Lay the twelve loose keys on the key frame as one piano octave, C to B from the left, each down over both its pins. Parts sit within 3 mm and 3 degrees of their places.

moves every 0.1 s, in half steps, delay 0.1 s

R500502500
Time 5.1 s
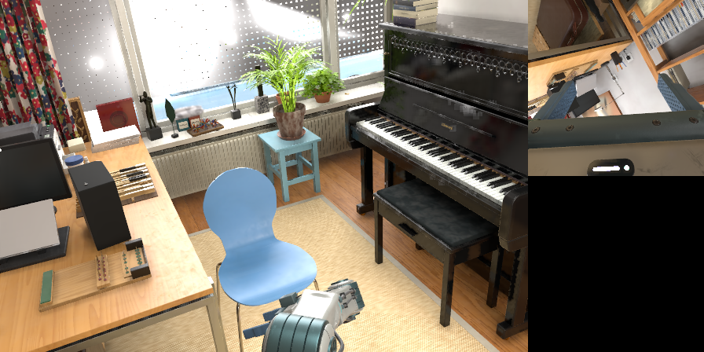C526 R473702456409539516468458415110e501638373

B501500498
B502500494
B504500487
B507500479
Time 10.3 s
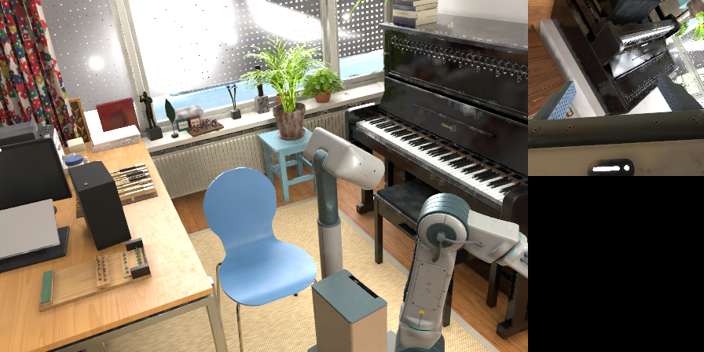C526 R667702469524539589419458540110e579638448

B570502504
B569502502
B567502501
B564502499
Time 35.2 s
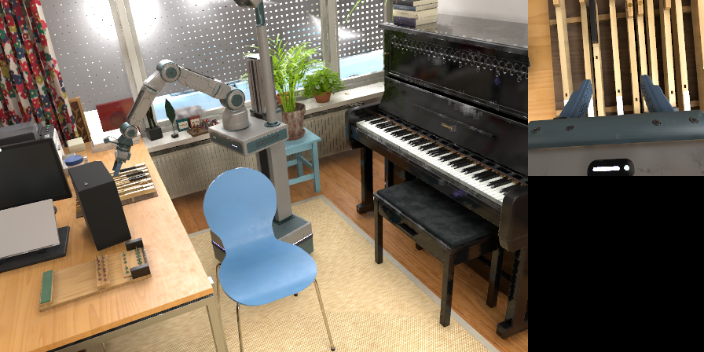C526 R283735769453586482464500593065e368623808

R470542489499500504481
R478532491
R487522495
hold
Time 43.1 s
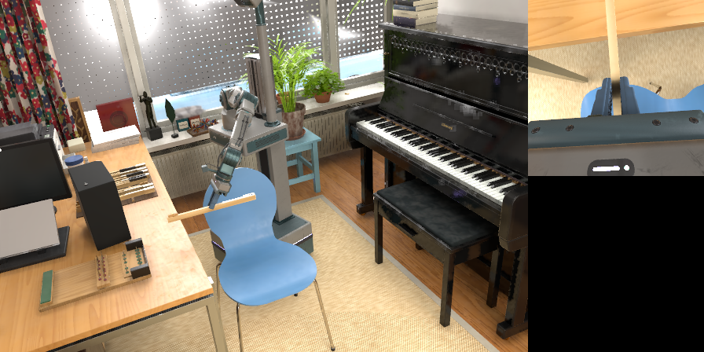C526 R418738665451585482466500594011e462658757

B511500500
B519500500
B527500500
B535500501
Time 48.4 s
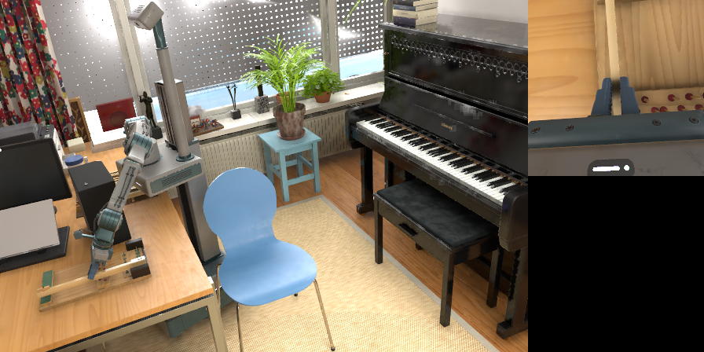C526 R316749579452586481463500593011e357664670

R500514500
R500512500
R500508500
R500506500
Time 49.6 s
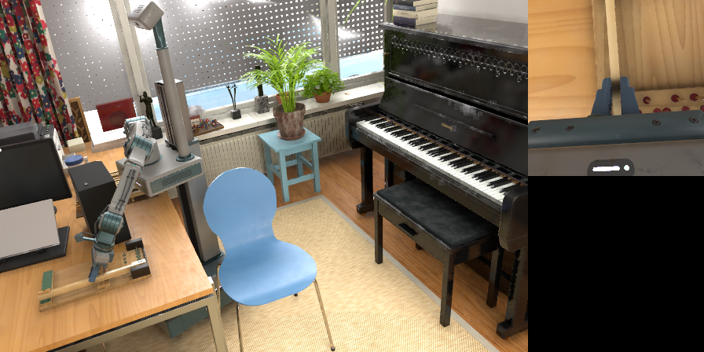C526 R316752579452586481463500593011e357666669

hold
R500502500500500500510
R500502500500500500505
hold
hold
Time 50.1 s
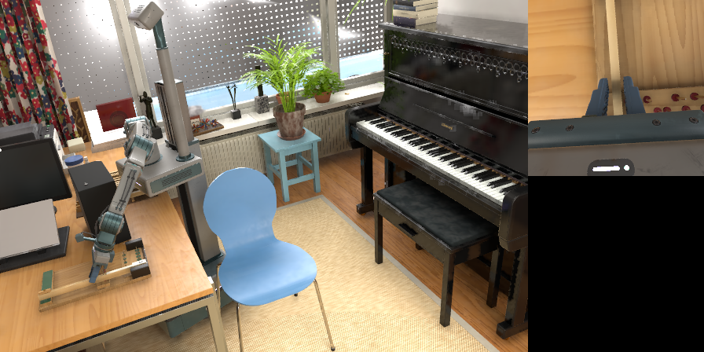C526 R316752579452585481463500593016e357666669

R500498500
R500490500
R500478500
R503456503
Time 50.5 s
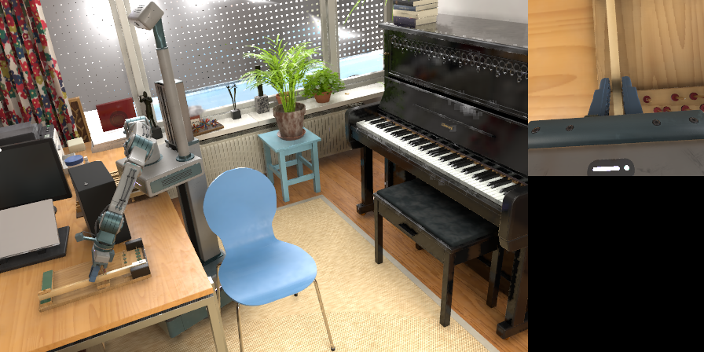C526 R317751579452586481463500593016e357665669

R509440505
R516436508
R521444508
R517462506
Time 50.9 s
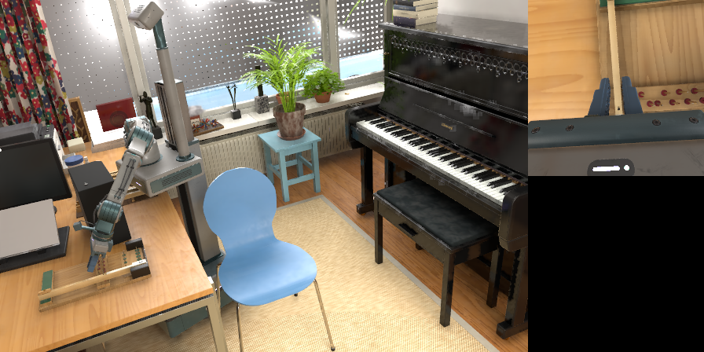C526 R318739579452585480463500593016e359657672

R509478505500502500500
R503492503
R502500501
hold
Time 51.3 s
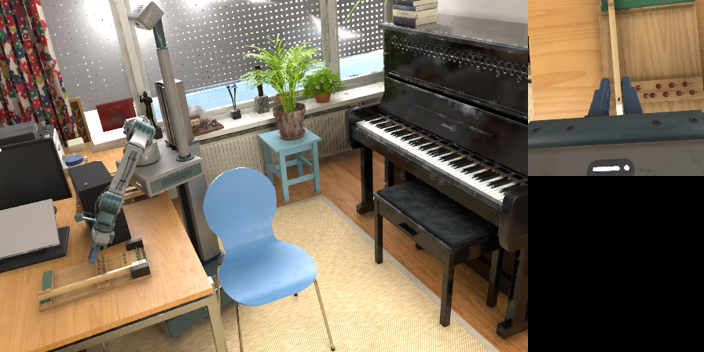C526 R321733580452585481463500593016e361652673

hold
B499500500
B495500500
B488500500
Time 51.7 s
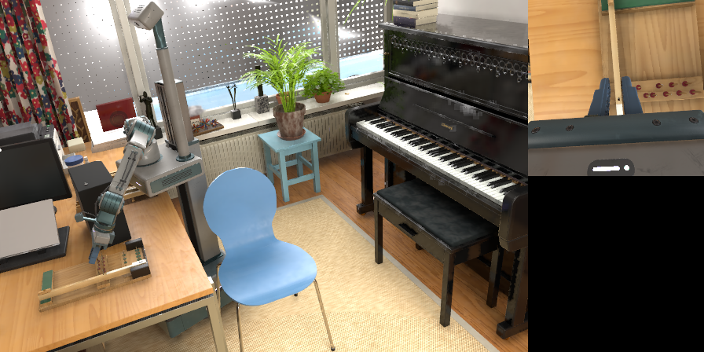C526 R321733580452585481463500593016e361652673

B480500500
B472500499
B464500499
B457500499
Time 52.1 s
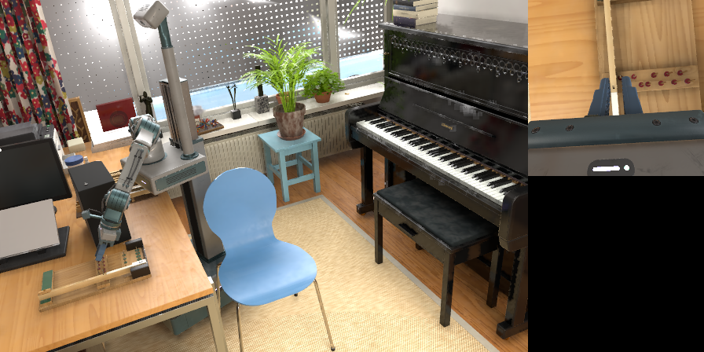C526 R327733585452586481463500593016e367652678

B451500499
B446500498
B441500498
B437500497
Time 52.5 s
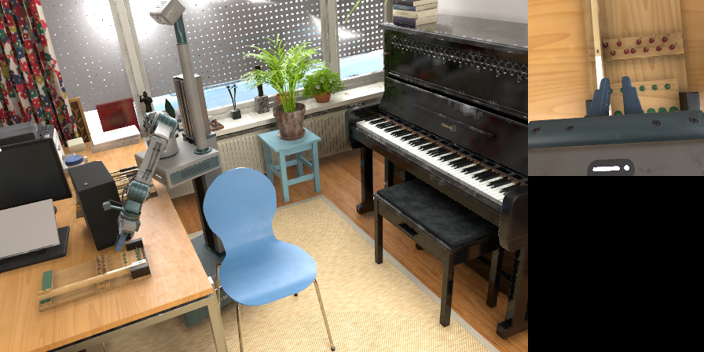C526 R342733599452586481464500593016e383652691

B434500497
B431500497
B429500498
B428500498
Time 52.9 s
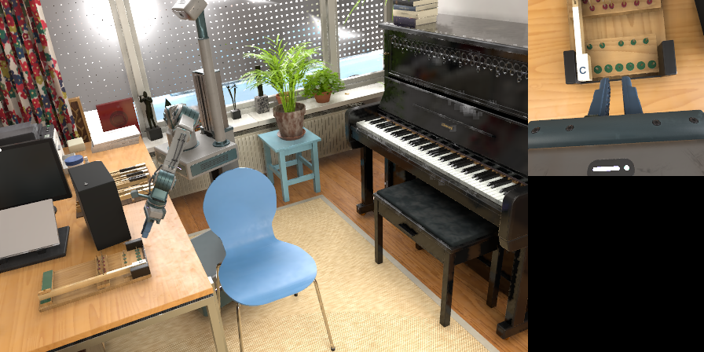C526 R363733617452586481464500593016e404652709

B428500498
B429500497
B432500497
B434500498
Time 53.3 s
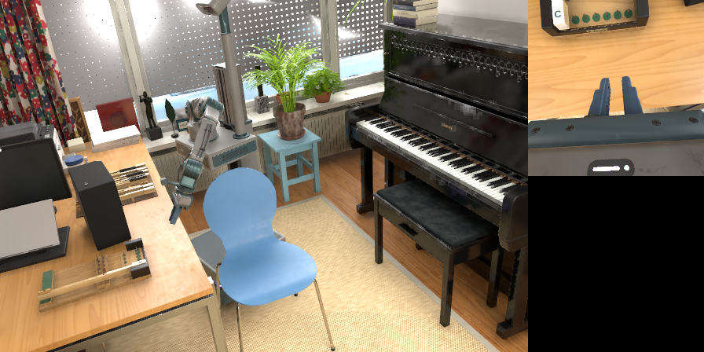C526 R387733637451585482465500594016e428652729

B438500498
B442500498
B447500498
B453500498
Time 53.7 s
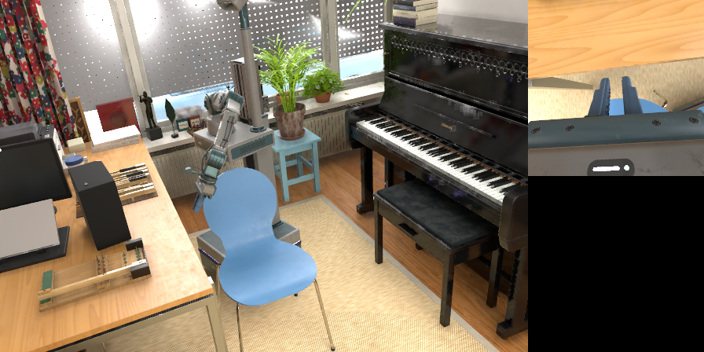C526 R407733654451585482465500594016e449652746

B459500499
B466500499
B473500499
B481500500
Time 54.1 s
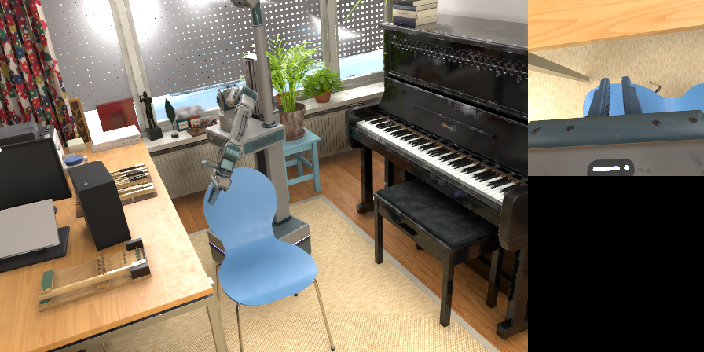C526 R419733664451585482466500594016e463652757

B489500500
hold
hold
hold
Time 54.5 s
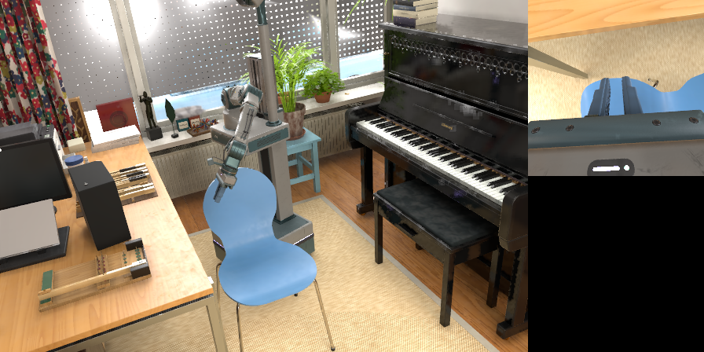C526 R424733669451585482466500594016e467652760

hold
R491500507 B500500500
R480498514
R463496524
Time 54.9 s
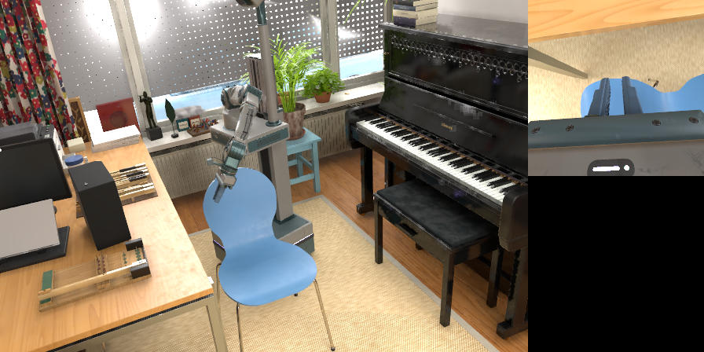C526 R423733669451585482466500594016e467652760

R444492534500498500500
R423490546500494500500
R408488551500486500500
R398488553500476500500
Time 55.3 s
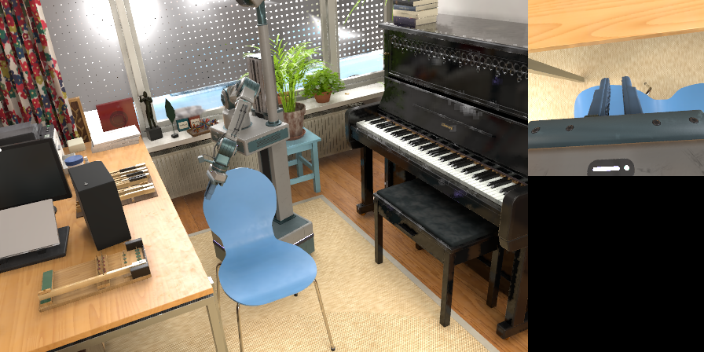C526 R412731676452585481464500593016e465643763

R397488553500468500500
R397488553500462500500
R397490551501460498500
R395492550501466498500
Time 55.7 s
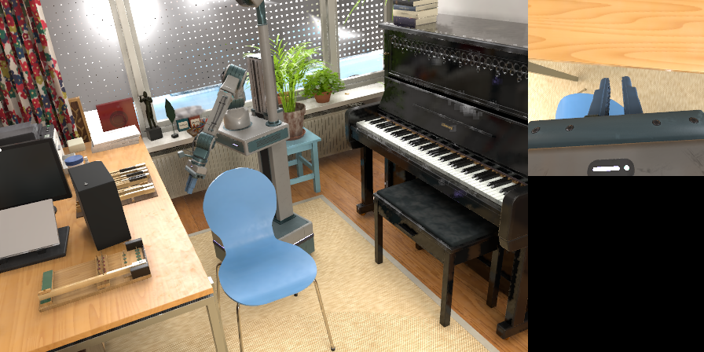C526 R390728687457585470444500583016e450627767

R395492552500474500500
R397492553502486501500
R394492554
R391490555500510500500
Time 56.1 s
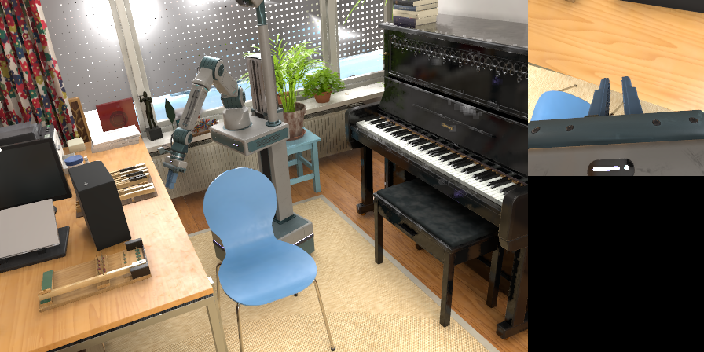C526 R367726699463586463429500571016e425617775

R391490557500520500500
R391492557501526498500
R391496557501528498500
R390500559500526500500
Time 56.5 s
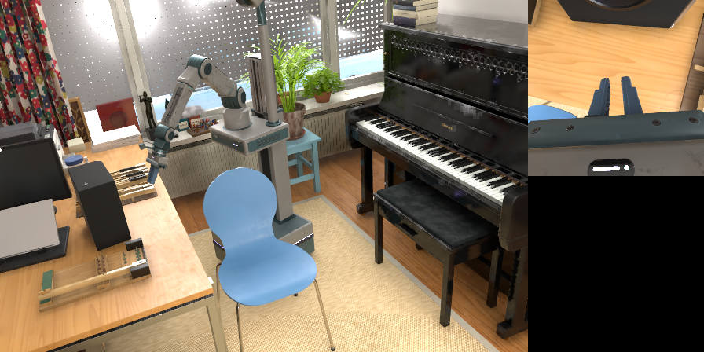C526 R343724711460586468438500578016e411616780

R391506557500524500500
R391514555500520500500
R393520556500516500500
R396528555500514500500
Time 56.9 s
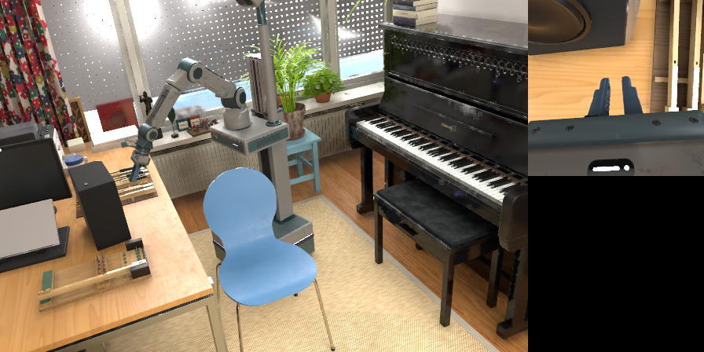C526 R319725723455586476453500588016e399620782

R397536553499510502500
R402546550499506502500
R412552546500504500500
R432556534
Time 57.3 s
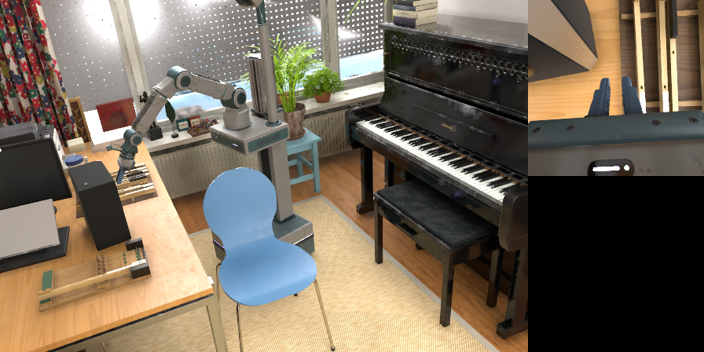C526 R297732735453586479460500592016e384629786

R455556522
R477546510
R492530503
R497514501
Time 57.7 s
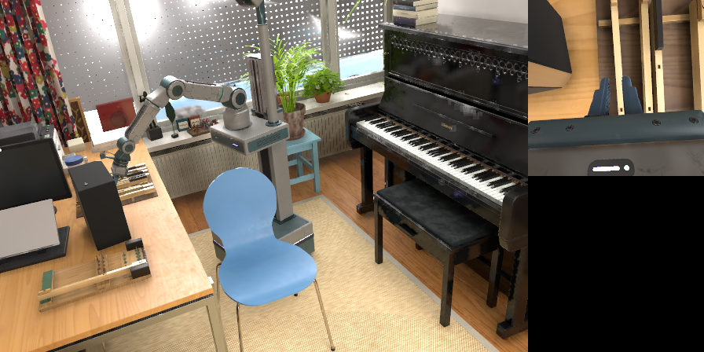C526 R286743740454586480461500592016e374639789

hold
hold
hold
R502508501
R501514503
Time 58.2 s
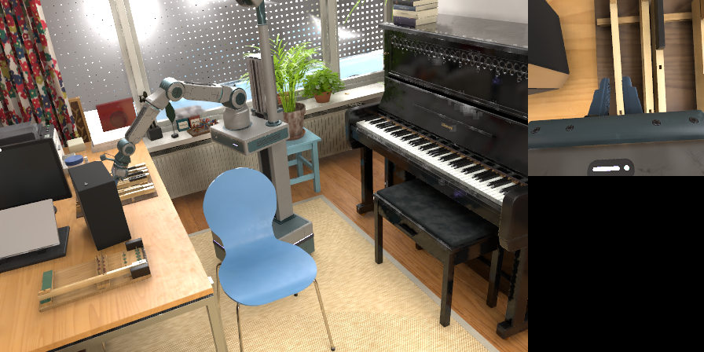C526 R286745740453586480461500592016e373641788

R500526504500502500500
R500534504
R501538503
R499538502498500499500
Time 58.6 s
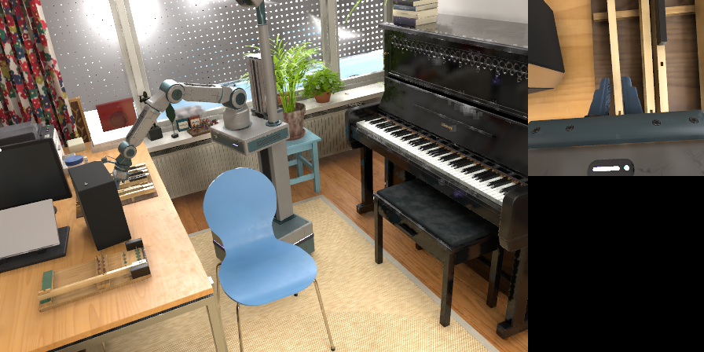C526 R286750741453586480462500592016e373643787

R500528500
R500520500
hold
hold
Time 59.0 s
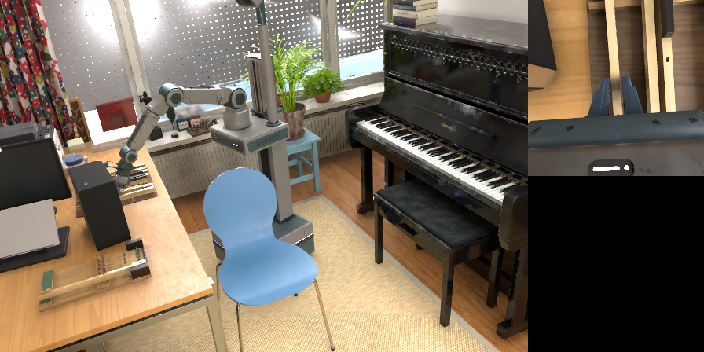C526 R286756741453586480462501592016e371647787

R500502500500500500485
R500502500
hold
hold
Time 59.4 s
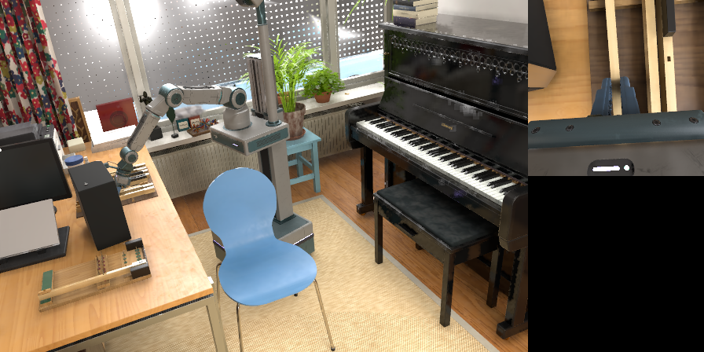C526 R286756741453586480462501592011e371648787

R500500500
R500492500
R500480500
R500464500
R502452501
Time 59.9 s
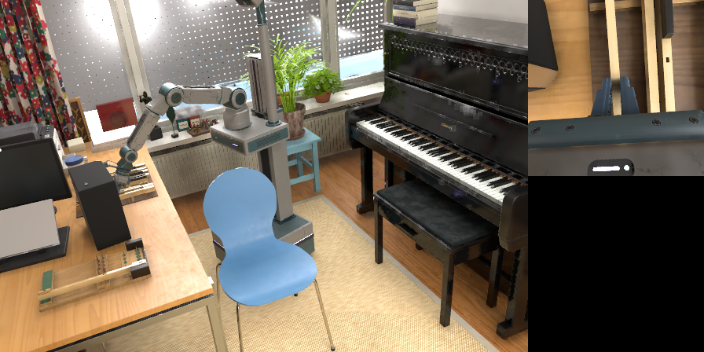C526 R286754741453586480462501592011e371646787

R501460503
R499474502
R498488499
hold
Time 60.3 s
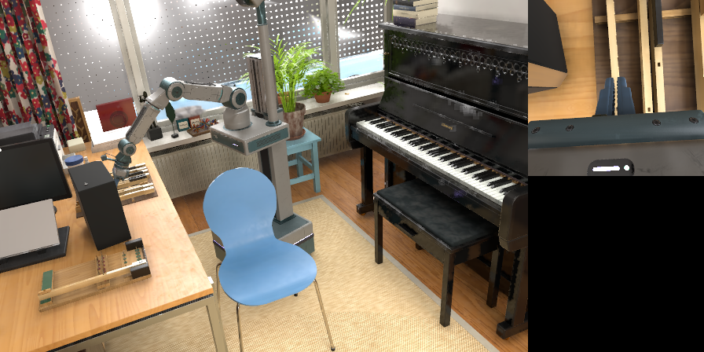C526 R287746741453586480462501592004e373640789

hold
hold
R500502500500500500516
R500504500
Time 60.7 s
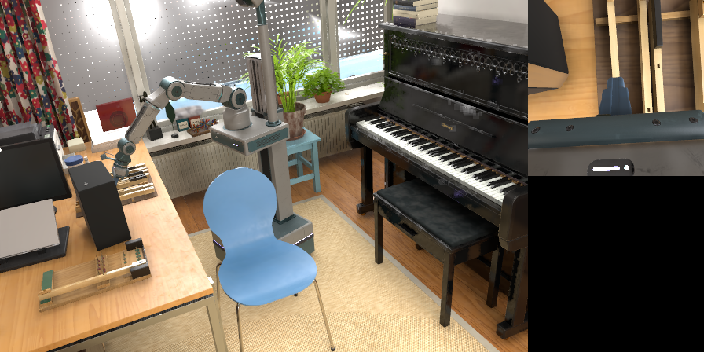C526 R286744741453586480462501592000e373640789

R500506500
R500508500
R498512499
R499522497
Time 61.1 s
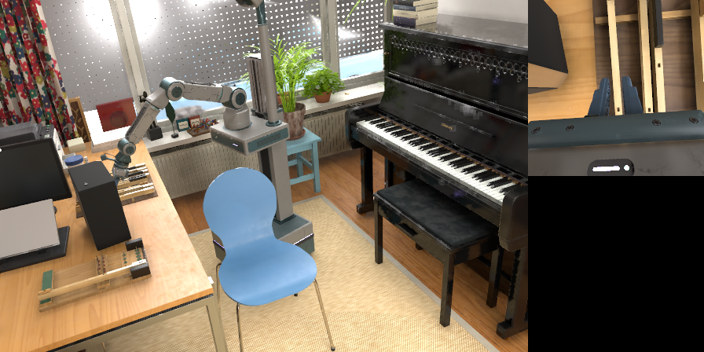C526 R286745741453586480462501592016e373640789

R499532497499500497500
R501538498
R500538500
R501528498
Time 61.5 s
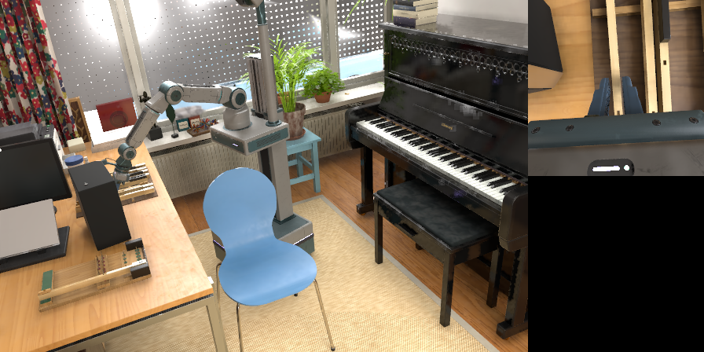C526 R286752741454587479462502592016e371644788

R500518500
hold
R500504500
R500504500500500500484
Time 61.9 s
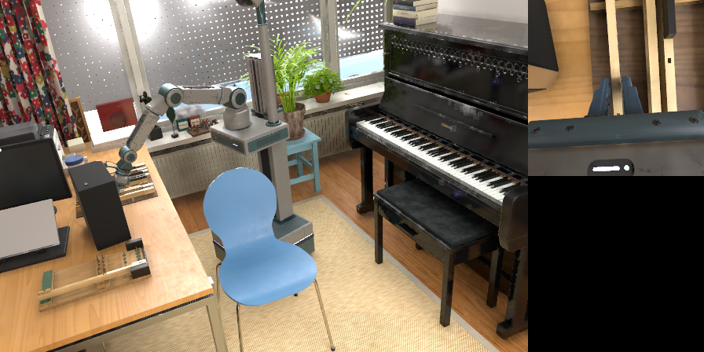C526 R286755741454587479462502592016e370647788

hold
hold
hold
R500500500
R500492500
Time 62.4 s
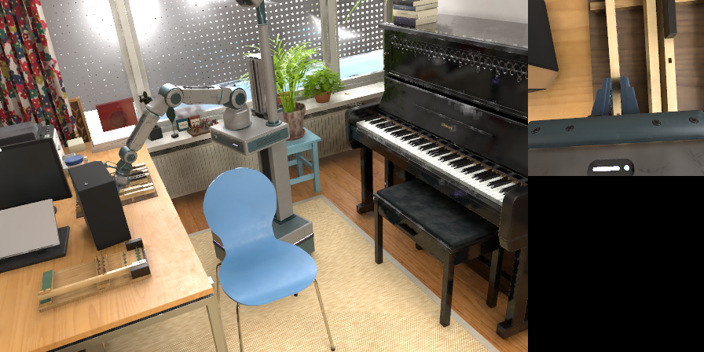C526 R286755741454587479462502592010e370648788

R500480500
R502462501
R502452501
R500458500
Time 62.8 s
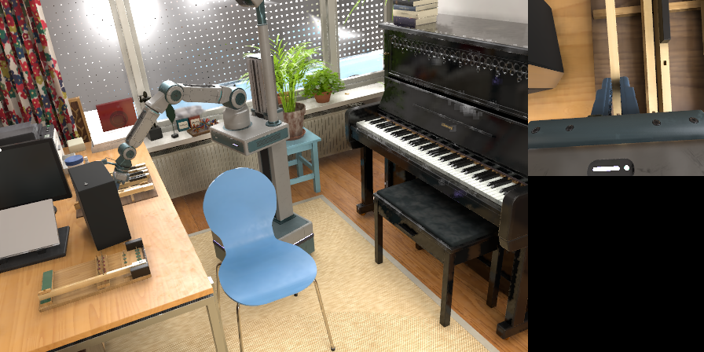C526 R286749741454586479462502592010e371644788

R500474500
R500488500
R500498500
hold
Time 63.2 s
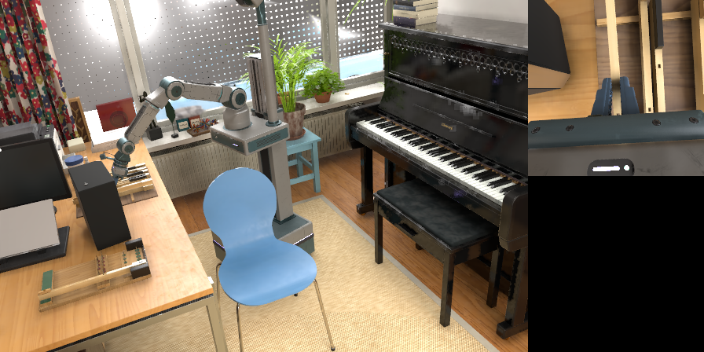C526 R286744741454587479462502592010e373640790

hold
R507494503
R519484507
R537468514
R557458519
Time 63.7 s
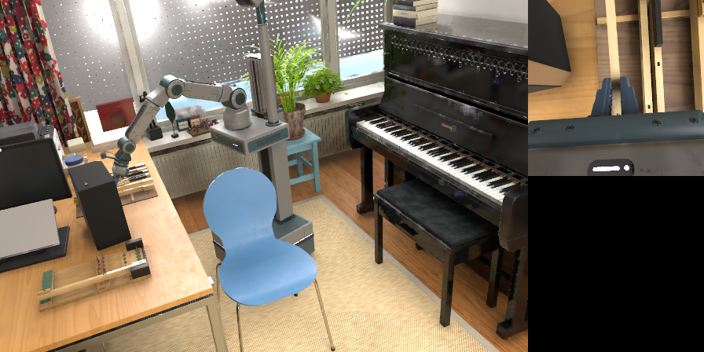C526 R288742741454586479462502592010e374637790

R579450523
R597446526
R609450524
R616456521503498499500
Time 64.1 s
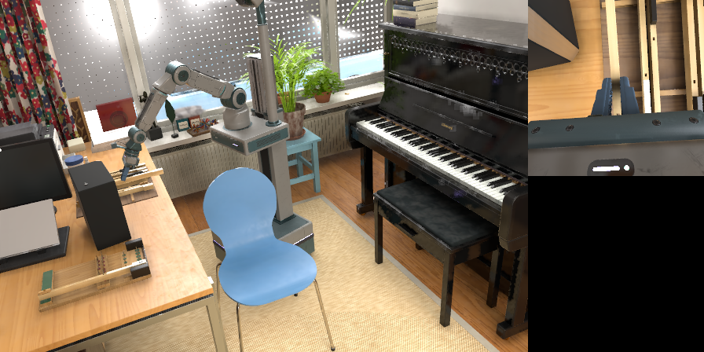C526 R301733745454586479462502592010e386620792

R619464513503494499500
R623470504500492500500
R623478491500488500500
R623484476501486498500
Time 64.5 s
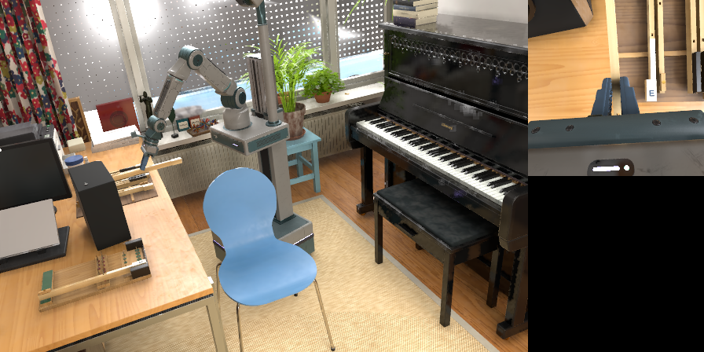C526 R330722749454586477458502591010e405606793

R617490457503484499500
R613494440502480501500
R604500422500478500500
R593506413500476500500
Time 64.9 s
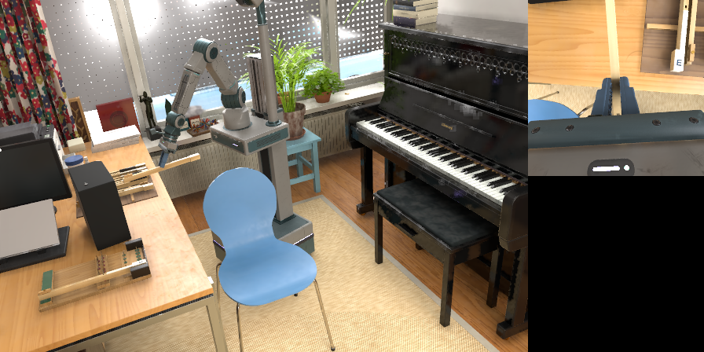C526 R355719740458586473447501585010e423601792

R584510403500476500500
R580512398500476500500
R574512395500482500500
R571516398
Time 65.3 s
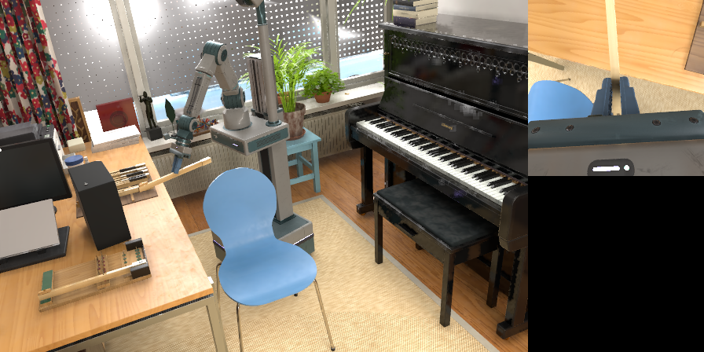C526 R374721719463586466433501574010e432604786

R565522407499518502500
R560526414499540502500
R564530411499548502500
R563536408499544502500
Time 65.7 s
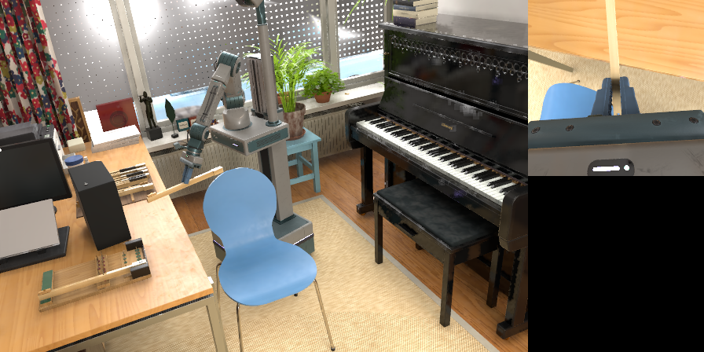C526 R389725699459586470441500581010e450618773

R561540408499534502500
R556542408499522502500
R546540417497510501500
R535534430498502499500
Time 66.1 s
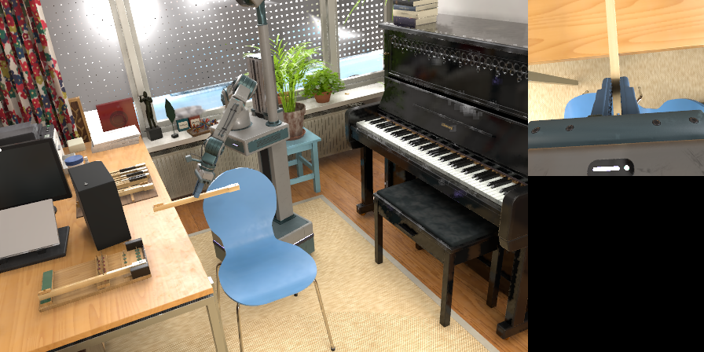C526 R402733679452586483465499594010e462644761

R521522450498500499500
R509514469
R503508486
hold
